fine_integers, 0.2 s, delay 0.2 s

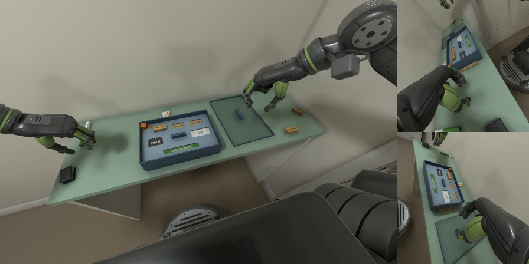R 342 -276 1001, 0 -1 -100, 70 71 -1, 35, tips 15 22 125, 24 72 125, 7 72 125, -10 40 66, -21 39 59. L 396 275 911, 0 0 -100, -18 98 0, 35, tips 15 -22 124, 23 -72 125, 6 -72 125, -10 -40 66, -21 -39 59. Base. Head -15 52. Camera 93 -20 1262, 60 -17 -79, -27 -96 0
34161,-27631,100136,11937,29000,-161,3531,1456,2152,12466,2386,7186,12522,664,7181,12537,-975,3994,6594,-2112,3927,5918,39634,27502,91124,2812,-31246,-23,3502,1527,-2203,12360,2350,-7219,12473,584,-7192,12482,-973,-4013,6563,-2138,-3889,5907,0,0,0,-2704,9041

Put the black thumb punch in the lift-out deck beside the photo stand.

34138,-27616,100149,11939,29004,-163,3512,1447,2119,12467,2389,7218,12525,666,7170,12536,-979,3984,6588,-2085,3931,5928,37326,35832,87722,3808,-31087,-404,3903,1520,-1986,12384,2352,-7399,12500,585,-7410,12507,-977,-4012,6665,-2103,-3890,6013,0,-5,-1,-2700,9040
